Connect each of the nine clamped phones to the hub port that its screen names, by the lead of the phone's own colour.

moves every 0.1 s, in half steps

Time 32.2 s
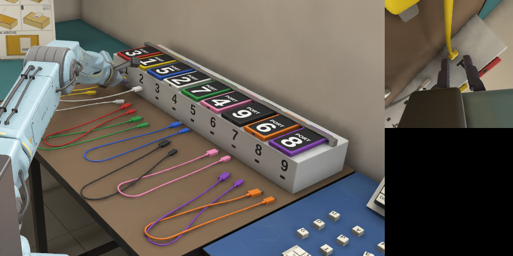C528 R452659624542548577448443564026e427610508

R481480469487504487500
R474482472480506482500
R470486477478506480500
R468492477476506480500
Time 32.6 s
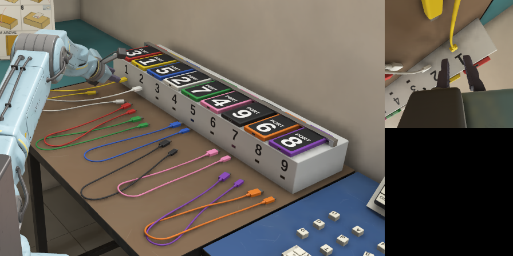C528 R447656618552552568444460573026e422603507

R466494475476506478500
R457498472476506478500
R451500466476506478497
R451500464478506478500
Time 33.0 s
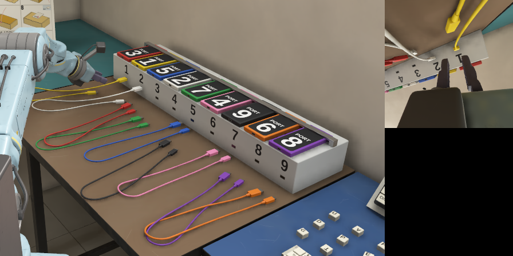C528 R437655611563554556443483581023e413602507

R451502464478506478500
R461504471483504483500
R472502480487504489500
hold
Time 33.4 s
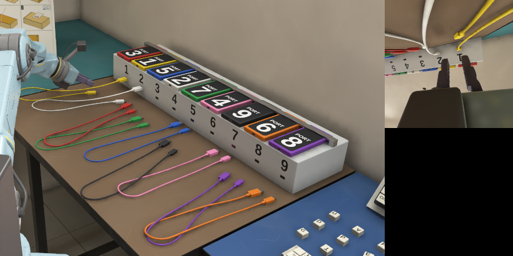C528 R429656606571553548445499583023e405603506

R496502498
hold
hold
R509502507506498505500
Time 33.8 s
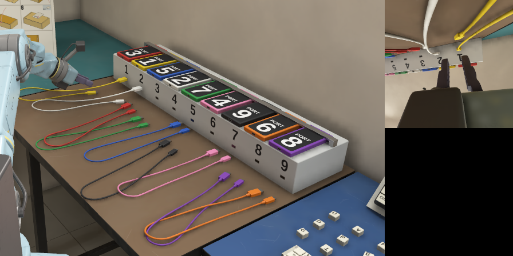C528 R429656606571553547445499583023e404604506

R517502515513496511496
R528502522517494517500
R530504525520494520494
R532504527524494524500
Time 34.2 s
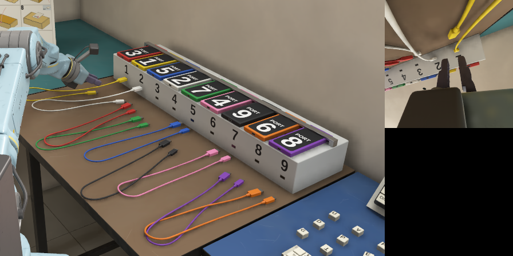C528 R434657610563554556443482580017e410601506

R532504527524492524500
R532502527524492522500
R535504529524494522497
R531512531520494518500
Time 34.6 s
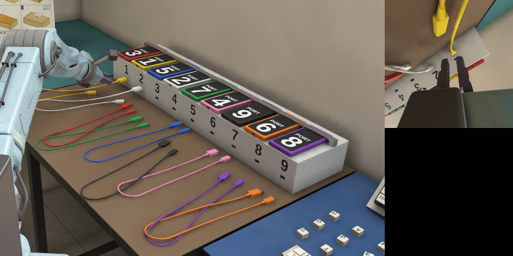C528 R442657617549552570444456571014e418600506

R525520534513496513500
R515524529507498507500
R506520520
R501510510502498500500
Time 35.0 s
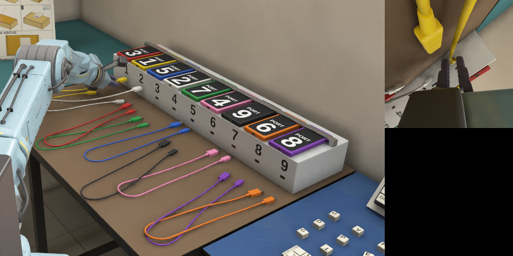C528 R445662622546551573446451568014e423609508

hold
hold
hold
R500498502500502500495
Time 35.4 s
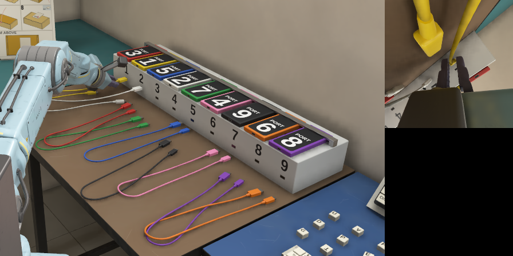C528 R445662623545550574445451567014e423610508

R500496504
R505498506
R507500507
R509502511
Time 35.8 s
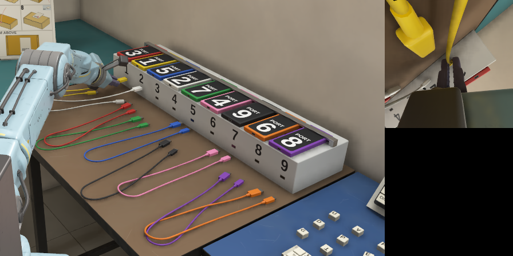C528 R446662624546550573446450568007e423612509

R513504513
R517506517
R522508520502502498500
hold
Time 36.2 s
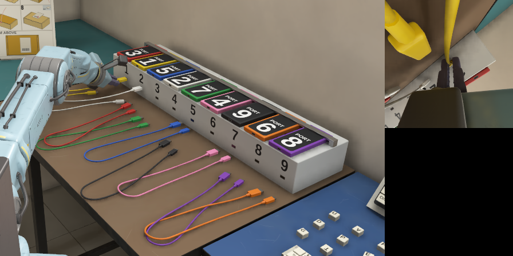C528 R446661624547550572447450569007e423616509

hold
hold
R524508518
hold
R527508516
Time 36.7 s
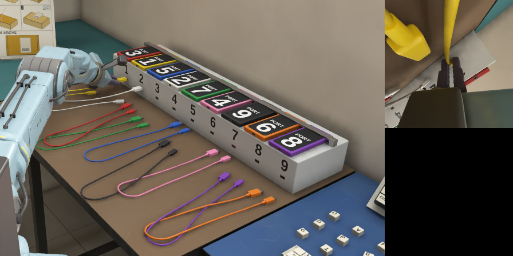C528 R446661624547550572447451569007e423616509

hold
R527506514
R527506514
hold
